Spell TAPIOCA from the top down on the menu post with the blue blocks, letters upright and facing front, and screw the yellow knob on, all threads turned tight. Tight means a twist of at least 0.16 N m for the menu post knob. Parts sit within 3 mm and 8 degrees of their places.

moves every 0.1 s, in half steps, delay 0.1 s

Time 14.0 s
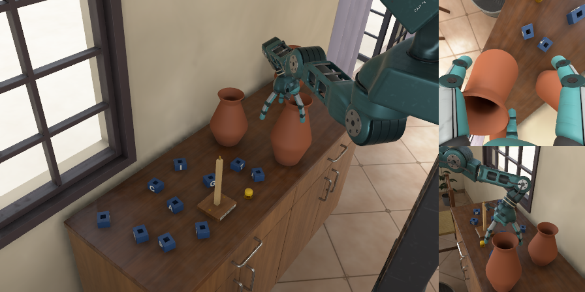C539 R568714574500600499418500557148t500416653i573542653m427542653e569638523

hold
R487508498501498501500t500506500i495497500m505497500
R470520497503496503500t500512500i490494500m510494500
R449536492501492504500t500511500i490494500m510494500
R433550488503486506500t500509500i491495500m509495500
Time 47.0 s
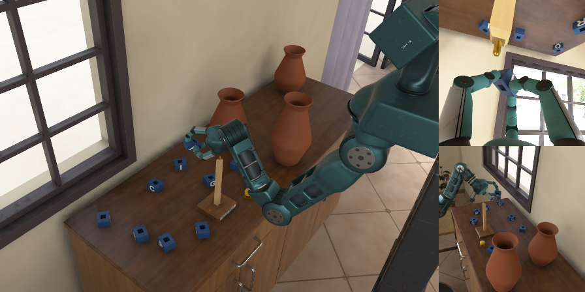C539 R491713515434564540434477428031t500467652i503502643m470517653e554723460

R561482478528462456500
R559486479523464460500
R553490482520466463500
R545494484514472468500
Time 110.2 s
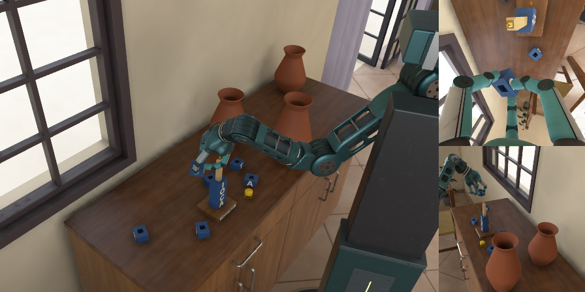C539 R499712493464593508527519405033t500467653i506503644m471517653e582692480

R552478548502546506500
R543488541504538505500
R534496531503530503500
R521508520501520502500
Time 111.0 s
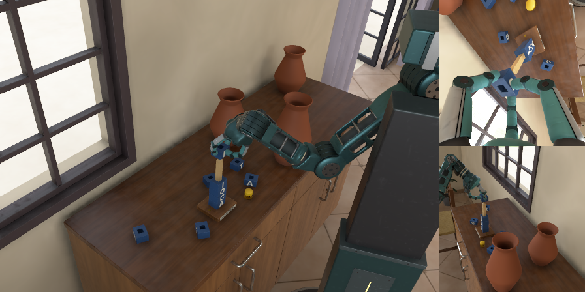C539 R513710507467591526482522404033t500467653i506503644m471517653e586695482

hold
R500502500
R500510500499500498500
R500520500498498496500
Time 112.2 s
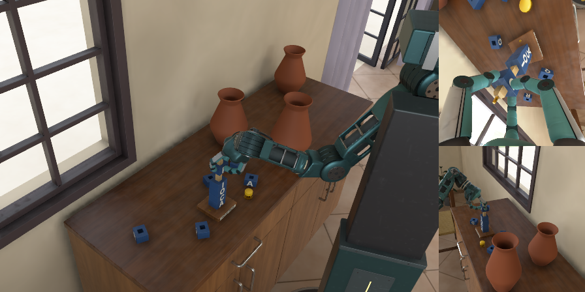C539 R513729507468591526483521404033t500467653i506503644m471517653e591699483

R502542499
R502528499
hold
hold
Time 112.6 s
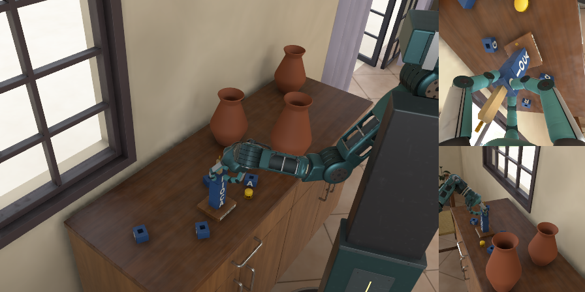C539 R513737507468591526483521404033t500467653i506503644m471517653e593700483

R500500500
hold
Rt500515495m519489493
Rt500505498m507496498
Rt500499500m499500500
Rt500499500i501501500
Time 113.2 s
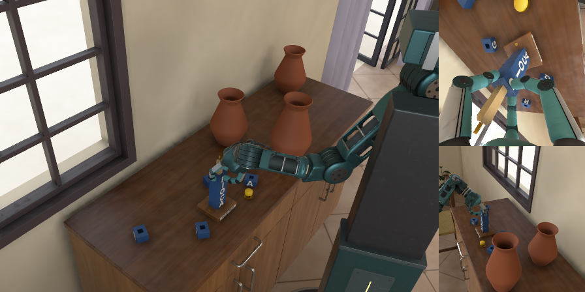C539 R513737507468591526483521404034t500465653i506503644m470517653e593700483

Rt500499500i502501500m499501500
Rt500498500i503502501m499501500
Rt500495500i509505503m496503500
Rt500491499i521512506m492504499
Rt500495500i522513507m495503500
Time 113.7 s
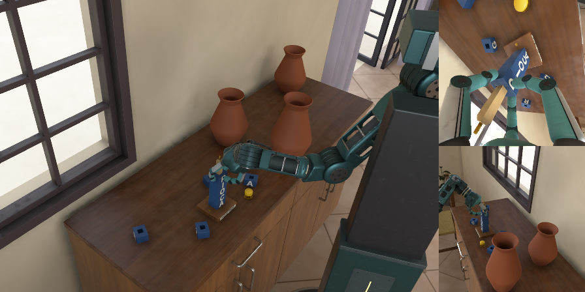C539 R513737507468591526483521404041t500462653i510506645m467519653e593700483

Rt500499500i518510505m499501500
Rt500503500i510506502m502499500
Rt500502500i506503501
R502498499
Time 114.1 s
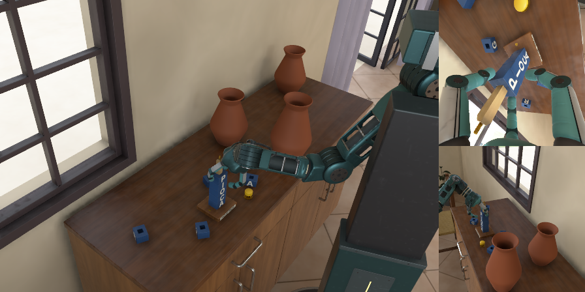C539 R513737507468591526483521404064t500457653i531518652m463522653e593700483

R505490496
R514482492
R529472491497500499500
R542466498495502498500
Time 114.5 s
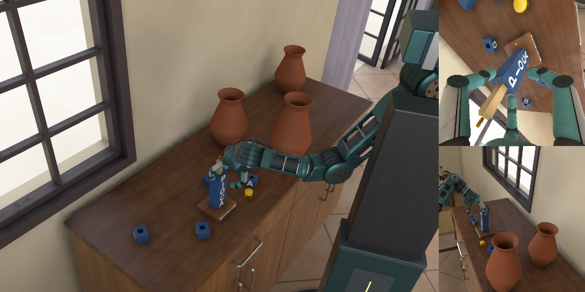C539 R514736507468591526483521404065t500459653i535520652m464521653e594701483

R557482522491504493500
R568508550488506487500
R563526570486506486500
R553536578486508486500
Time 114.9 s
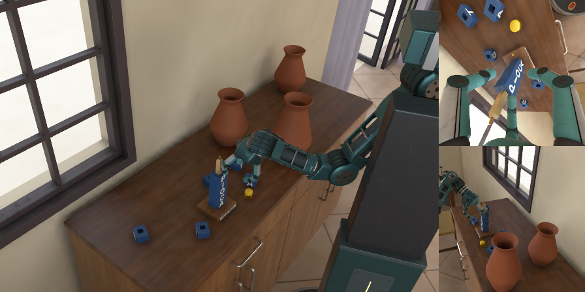C539 R527732511473594520482516403065t500459653i535520652m464521653e600705486

R543542580485510484500
R537546580485510484500
R530548580487510484500
R526552580487510484500
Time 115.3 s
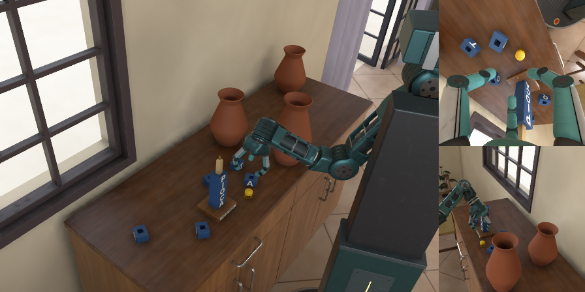C539 R537741528485598510477507403065t500459653i535520652m464521653e604706495

R521552573488508486500
R517550564491508489500
R512548547494506491500
R508544531497504493500
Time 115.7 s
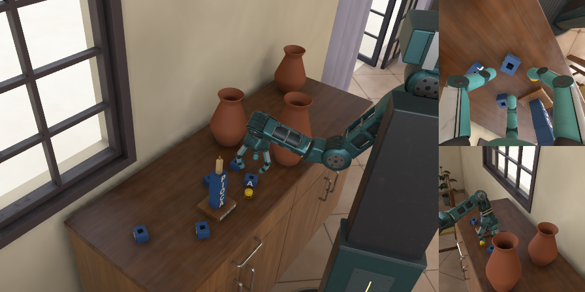C539 R542751542496600502471501404065t500459653i535520652m464521653e601704503

R504536516
R502524506
R501514502
R500504500
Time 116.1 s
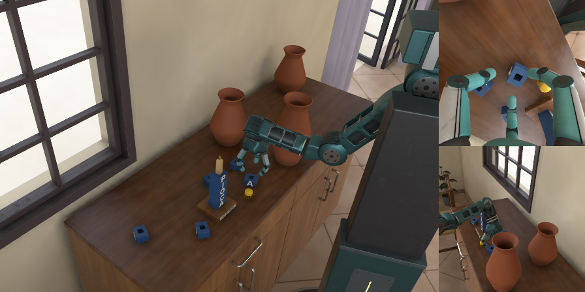C539 R544761548500600500469500405065t500459653i535520652m464521653e599702506

hold
hold
R498518501500492500500
R496536502500486500500
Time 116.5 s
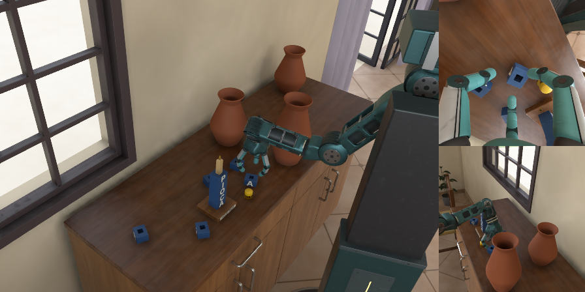C539 R544761548500600500469500405065t500459653i535520652m464521653e599702506

R498542501
R500538500
R500528500
R500518500t500503500i498499500m503498500
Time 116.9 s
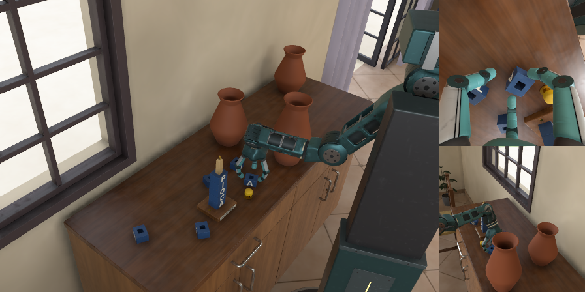C539 R543768548500600500475500403065t500459653i535520652m464521653e599702506

R500508500t500509500i493496500m507496500
R500504500t500512500i490494500m511494500
Rt500512500i490494500m511494500
Rt500512500i501501500m500500499
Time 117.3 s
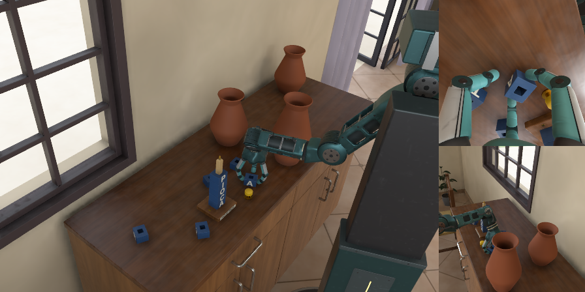C539 R543772548500600500475500403053t500467653i530518653m469518653e599702506

Rt500501499i496498498m505497498
Rt500503497i488493495m512493495
Rt500508495i480489492m520488492
Rt500513494i476486490m525486489
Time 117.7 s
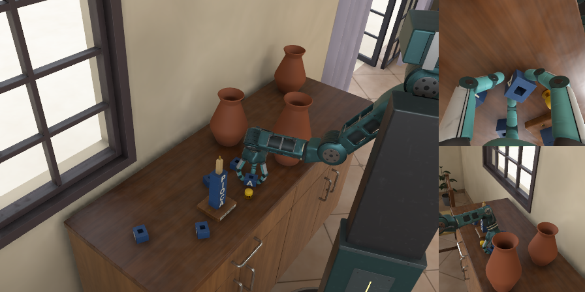C539 R543772548500600500475500403047t500475651i530517652m470517653e599702506

R500496500t500509496
R499480498
R497458499500498500500t500500501
R493434494498492501500t500499501
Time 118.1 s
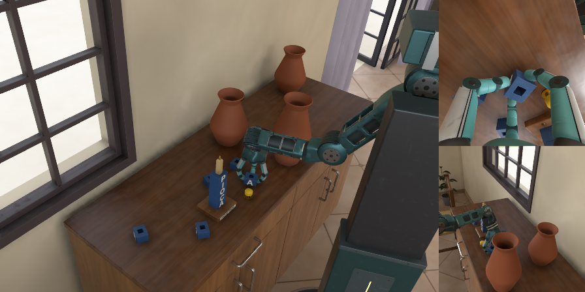C539 R543770548500600500475500403037t500487646i529517652m471517652e599702506

R484414487498484501500
R471402477499472498500
R459398467499462498500t500500499
R452398461500456500500
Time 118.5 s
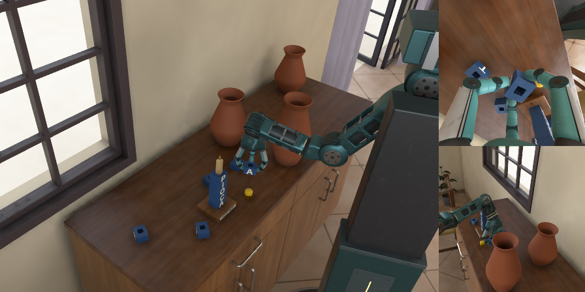C539 R539753545500600499487499401038t500486647i529517652m471517652e598702505

R450398456498452501500
R449400454497450499500
R444404453500450500500
R442410448500448500500
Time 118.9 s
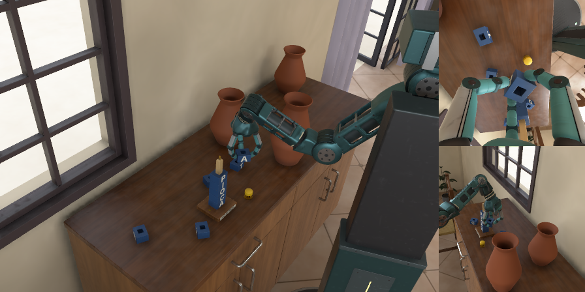C539 R528730536500600499522499403038t500486646i529517652m471517652e591698503

R441416444498446501500
R442430442498450501500
R445448440500454500500
R452468446500460500500
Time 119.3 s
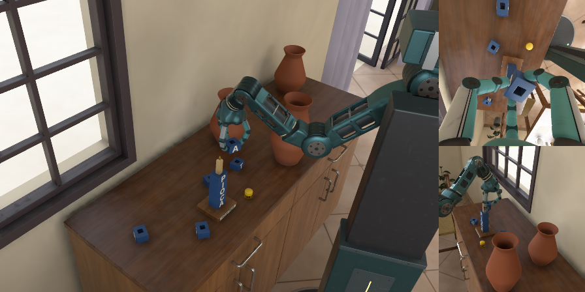C539 R516712524500600499558499418038t500486646i529517652m471517652e581690500

R460484454500468500500
R474500467500478500500
R485512480499488503500
R495512493
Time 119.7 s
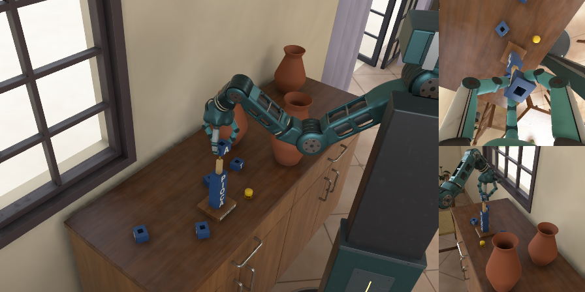C539 R507708514501600500576499435038t500486646i529517652m471517652e575685496

R500506500
R503502501500500500500
R502500499
hold
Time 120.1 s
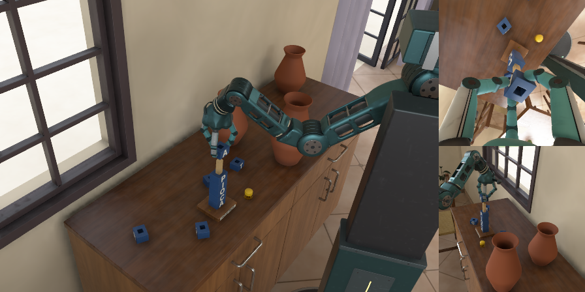C539 R506710513501600499578499437038t500486646i529517652m471517652e576686496

hold
R500498500
hold
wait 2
R500510500
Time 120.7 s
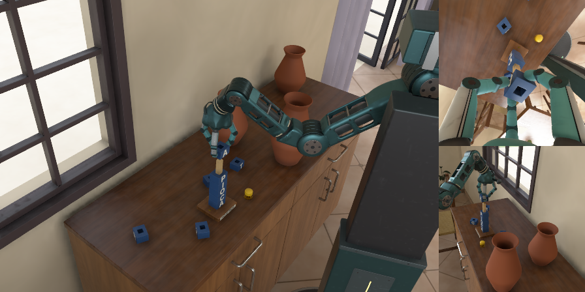C539 R506710513501600499578499437038t500486646i529517652m471517652e576686496

R500522500
R503530501
R501530502
R500534500
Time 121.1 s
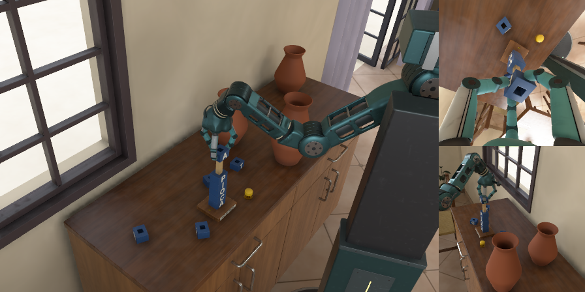C539 R506714513501600499578499437038t500486646i529517652m471517652e577687496

R500540500
R502550499
R502556499
R500544500
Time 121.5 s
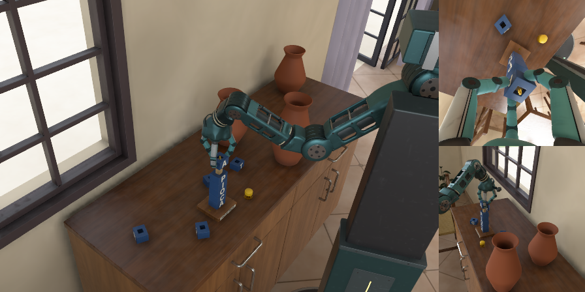C539 R506721513501600499578499437038t500486646i529517652m471517652e580690495

R500528500
R500514500
hold
hold
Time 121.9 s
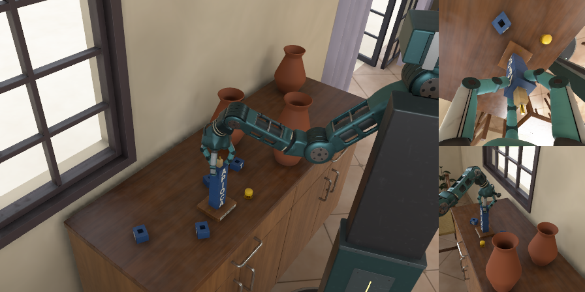C539 R506730513501600499578499437038t500486646i529517652m471517652e582692495

hold
Rt500498501i479488491m522487491
Rt500489504i488493496m512493496
Rt500478506i501500499m499500499
Rt500477505i506503500m494503500
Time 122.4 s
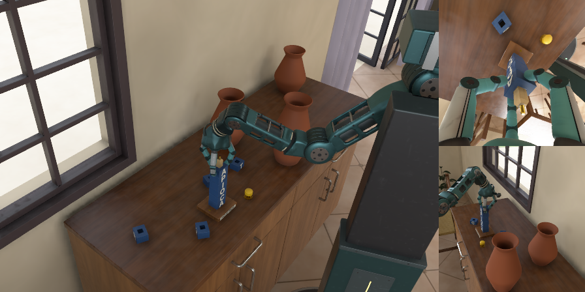C539 R506730513501600499578499437043t500479649i530517652m470517652e582692495

Ri506504500m494504500
Rt500493501i506503501m494503501
Ri502501500m498501500
hold
